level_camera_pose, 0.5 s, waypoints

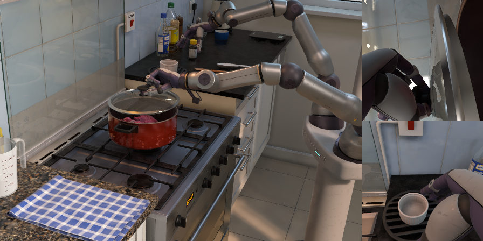R 65 625 2262, -36 86 -36, -71 0 70, 106, tips 17 -13 136, 28 115 137, 6 116 138, -18 116 134. L -113 650 1717, -88 41 -25, 38 29 -88, 0, tips 12 -36 136, 24 -65 138, 6 -32 79, -11 -28 70. Camera 896, 2 41 91, 100 -4 0
R516656816464586464429500570106t500500500i500500500m500500500r500500500 L472663679412541475538529412000t500500500i500500500m500500500r500500500

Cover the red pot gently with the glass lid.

R516656816464586463428500570105t500501500i500500501 L471667693411540480533529410000t511463482i497537478m500500499
